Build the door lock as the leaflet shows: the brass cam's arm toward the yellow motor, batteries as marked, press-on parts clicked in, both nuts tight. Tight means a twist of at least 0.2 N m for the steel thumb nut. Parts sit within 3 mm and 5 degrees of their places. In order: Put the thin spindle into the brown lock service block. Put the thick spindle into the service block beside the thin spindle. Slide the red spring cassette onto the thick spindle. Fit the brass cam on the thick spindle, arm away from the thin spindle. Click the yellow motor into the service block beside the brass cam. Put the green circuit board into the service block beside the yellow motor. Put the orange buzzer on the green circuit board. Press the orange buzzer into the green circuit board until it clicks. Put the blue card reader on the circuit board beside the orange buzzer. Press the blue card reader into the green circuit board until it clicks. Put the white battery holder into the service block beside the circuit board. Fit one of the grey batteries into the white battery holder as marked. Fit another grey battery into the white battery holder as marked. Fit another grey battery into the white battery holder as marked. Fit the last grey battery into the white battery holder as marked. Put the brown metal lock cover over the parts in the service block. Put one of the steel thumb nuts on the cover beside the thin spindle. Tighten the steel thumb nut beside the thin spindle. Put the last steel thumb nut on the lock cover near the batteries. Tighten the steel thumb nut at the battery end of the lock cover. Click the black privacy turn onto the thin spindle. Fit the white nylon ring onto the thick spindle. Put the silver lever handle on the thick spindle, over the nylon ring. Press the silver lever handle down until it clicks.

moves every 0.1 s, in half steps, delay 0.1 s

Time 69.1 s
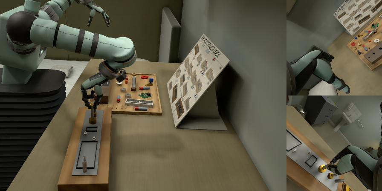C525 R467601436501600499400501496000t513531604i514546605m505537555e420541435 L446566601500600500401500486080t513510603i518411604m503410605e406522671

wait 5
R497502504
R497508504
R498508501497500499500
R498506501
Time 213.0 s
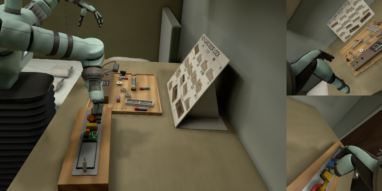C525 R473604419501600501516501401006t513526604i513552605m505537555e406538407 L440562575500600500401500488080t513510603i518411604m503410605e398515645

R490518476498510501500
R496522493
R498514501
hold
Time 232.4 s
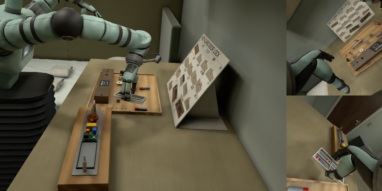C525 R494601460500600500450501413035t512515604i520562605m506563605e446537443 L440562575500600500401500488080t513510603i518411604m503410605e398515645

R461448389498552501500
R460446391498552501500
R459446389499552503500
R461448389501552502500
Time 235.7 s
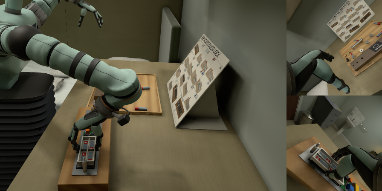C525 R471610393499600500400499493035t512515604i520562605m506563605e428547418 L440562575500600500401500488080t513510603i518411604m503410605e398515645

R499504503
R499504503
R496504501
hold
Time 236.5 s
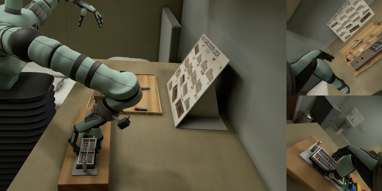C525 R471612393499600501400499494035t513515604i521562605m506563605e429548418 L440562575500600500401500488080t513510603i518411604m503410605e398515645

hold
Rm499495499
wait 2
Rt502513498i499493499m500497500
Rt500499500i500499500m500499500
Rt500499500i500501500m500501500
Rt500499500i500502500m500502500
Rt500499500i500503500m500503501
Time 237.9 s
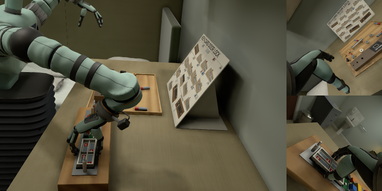C525 R471613393499600501400499494049t513508605i521569605m506570605e429548418 L440562575500600500401500488080t513510603i518411604m503410605e398515645

R499490503i499500500
R499478503t500501500
R497472503t500501500
R496476501
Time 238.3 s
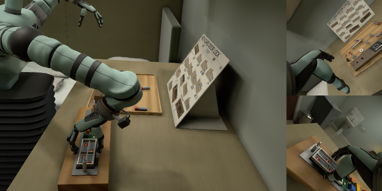C525 R471610393499600501400499494049t513508605i520570605m506570605e428546418 L440562575500600500401500488080t513510603i518411604m503410605e398515645

R496484501
hold
hold
hold
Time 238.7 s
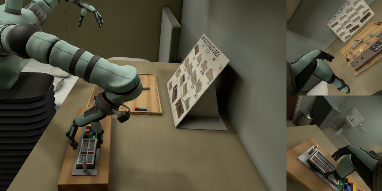C525 R471608393499600501400499494049t513509605i520570605m506570605e428546418 L440562575500600500401500488080t513510603i518411604m503410605e398515645

hold
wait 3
R497472503t500505500i500495500m500495500
R497450505499498498500t500511500i500489500m500489500
R498454520499484498500t500512500i500488500m500488500
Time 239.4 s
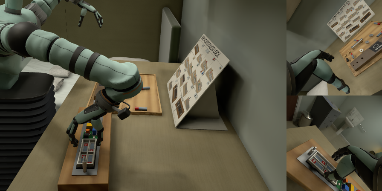C525 R471603393499600500400499493039t513513605i520565606m506565605e427543418 L440562574500600500401500488080t513510603i518411604m503410605e398515645

R501468540500468500500t500510500i500495500m500495500
R505488566500446500500t500504500i500495500m500495500
R508502588502426499500t500499500i500499500m500499500
R509508604502412499500t500505498i500495499m500496499
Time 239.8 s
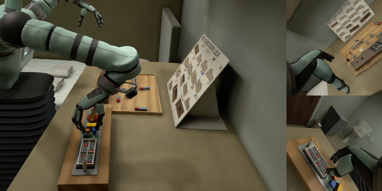C525 R473600407500600500411500455024t513521605i520557606m506557605e423537416 L440562575500600500401500488080t513510603i518411604m503410605e398515645

R510510615500404500500t500502500i500499500m500499500
R509510617502402499500t501508498i500496499m499497499
R509510617502402499500t501515496i499493498m499493498
R509512615502402499500t500499500i500501500m500500501
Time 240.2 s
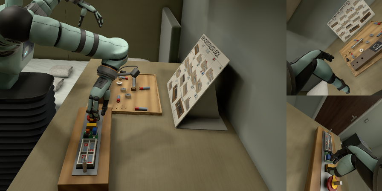C525 R476603432500600500465500406011t513529603i519552604m505553604e424535418 L440562575500600500401500488080t513510603i518411604m503410605e398515644

R511512616503402501500t499494502
R511512616503402501500
R511512616502400499500
R511512616502400499500
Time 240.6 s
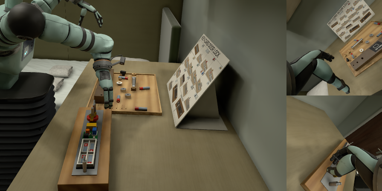C525 R478606457500600500540500408019t513524605i520555605m505555606e429534423 L440562575500600500401500488080t513510603i518411604m503410605e398515644

R510512615502402499500
R510512613502402499500
R509512609502404499500
R509512598503416501500
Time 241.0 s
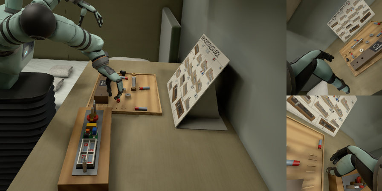C525 R481610482500600499592500460019t512523605i520556605m505555606e435535428 L440562575500600500401500488080t513510603i518411604m503410605e398515644

R509510584503428501500
R507514561502446499500
R505520540502464499500
R502524520502480499500
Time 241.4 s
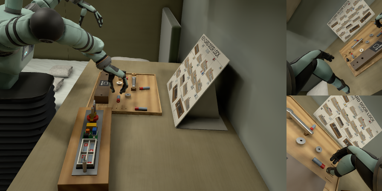C525 R482613497500600499600500501019t512523605i520556605m505555606e439538431 L440562575500600500401500488080t513510603i518411604m503410605e398515645

R500526506
R498516501
hold
hold
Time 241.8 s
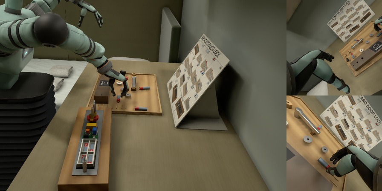C525 R483617498500600500600500504019t512523605i520556605m505555606e440541432 L440562575500600500401500488080t513510603i518411604m503410605e398515645

hold
hold
R499498498
R499500496
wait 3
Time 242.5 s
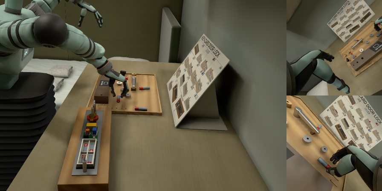C525 R483617497500600500600500504019t512523605i520556605m505555606e440541431 L440562575500600500401500488080t513510603i518411604m503410605e398515645

R498496501
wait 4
R500512500t500497500i500502501m500503500
R500524500
R499522498500502500500i500502500
R497516499
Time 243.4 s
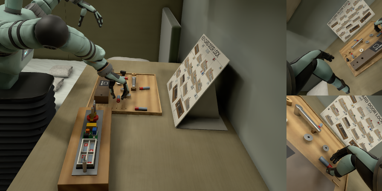C525 R483621497500600500600500504024t512521605i520557606m505558606e441543432 L440562575500600500401500488080t513510603i518411604m503410605e398515645

R498508501
R498500501
hold
hold
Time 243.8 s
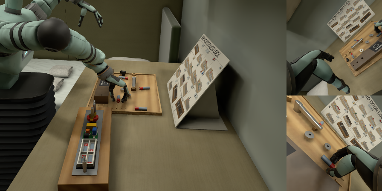C525 R483623497500600500600500503025t512521605i520558605m505558606e442544432 L440562575500600500401500488080t513510603i518411604m503410605e398515645

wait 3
Rt500506500i500495500m500494500
hold
Rt500506500i500495500m500494500
Rt500505500i500494500m500494500
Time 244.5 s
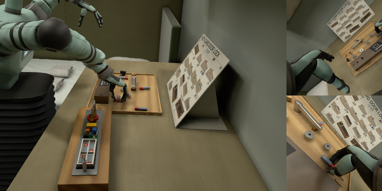C525 R483623497500600500600500503015t512526605i520553605m505553606e442544432 L440562575500600500401500488080t513510603i518411604m503410605e398515645

Rt500505500i500495500m500494500
Rt500501500i500494500m500499500
Rt501505498i500498499m500498498
Rt501511496i499497498m500496497
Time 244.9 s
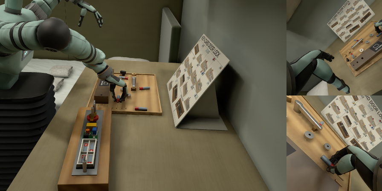C525 R483623497500600500600500503011t512526605i520550606m506550606e442544432 L440562575500600500401500488080t513510603i518411604m503410605e398515645

Rt502516495i499495498m499493497
Ri499494498
hold
hold
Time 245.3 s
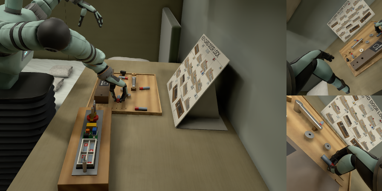C525 R483623497500600500600500503009t513529605i520550606m505550605e442544432 L440562575500600500401500488080t513510603i518411604m503410605e398515645

Rm500493497
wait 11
R498482501
R498468501
R497466499
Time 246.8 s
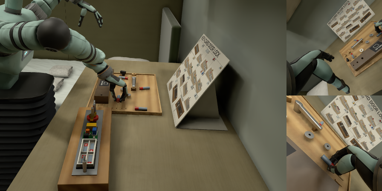C525 R483621497500600500600500503009t513529605i520550606m505550605e441542432 L440562575500600500401500488080t513510603i518411604m503410605e398515645

R497470499
R498480501
hold
R500496500
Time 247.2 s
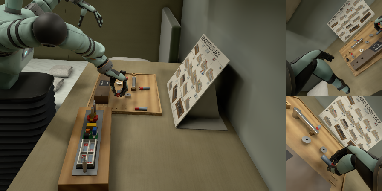C525 R483616497500600500600500504009t513529605i520550606m505550605e440540431 L440562575500600500401500488080t513510603i518411604m503410605e398515645

hold
hold
hold
hold
R494488481500510500500
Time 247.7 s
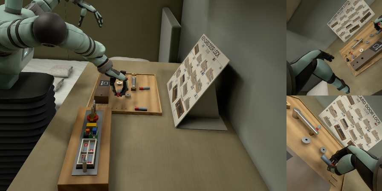C525 R483616497500600500600500503009t513529605i520550606m505550605e440540431 L440562575500600500401500488080t513510603i518411604m503410605e398515645

R490480457500524500500e480482483
R488470430500544500500
R485462410501564502500
R483460404503582503500
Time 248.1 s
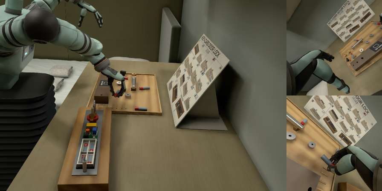C525 R481610483500600501596501472009t513529605i520550606m505550605e433536425 L440562575500600500401500488080t513510603i518411604m503410605e398516645

R483464404503594503500
R486466406502600506500
R486466406503600508500
R484466406501600508500
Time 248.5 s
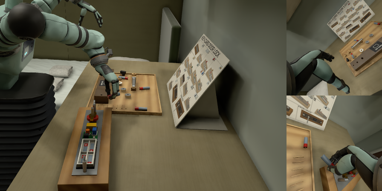C525 R478603462498600506552506415009t513529605i520550606m505550605e426534421 L440562575500600500401500488080t513510603i518411604m503410605e398516645

R484466406501600508500
R484466408501600510500
R484466406501600510500
R484466406500600513500
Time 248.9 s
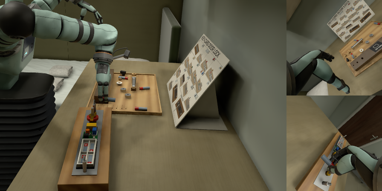C525 R474596442497599510479509403009t513529605i520550606m505550605e422533418 L440562575500600500401500488080t513510603i518411604m503410605e398516645

R484466406501600515500
R484468408499600515500
R484476408498596513500
R483506411499584511500
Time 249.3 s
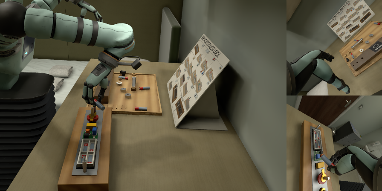C525 R471591421495599514417504444009t513529605i520550606m505550605e421533417 L440562575500600500401500488080t513510603i518411604m503410605e398516645

R484538415499570509500
R488554430497550505500
R489558447498534501500
R491544465497520499500
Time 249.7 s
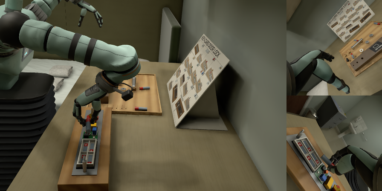C525 R469602405497599516402500483009t513529605i520550606m505550605e423541416 L440562574500600500401500488080t513510603i518411604m503410605e398516645

R493524479497512499500
R496508493
hold
hold
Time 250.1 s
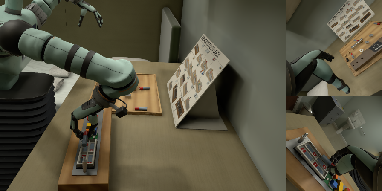C525 R468606402498599515401500488009t513529605i520550606m505550605e424543415 L440562575500600500401500488080t513510603i518411604m503410605e398516645

hold
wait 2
R497494503
hold
R497496503
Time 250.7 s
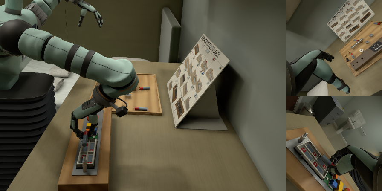C525 R468606402498599515401500488009t513529605i520550606m505550605e424543415 L440562575500600500401500488080t513510603i518411604m503410605e398516645

hold
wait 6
R496506501
R496516501499502498500
R498514501
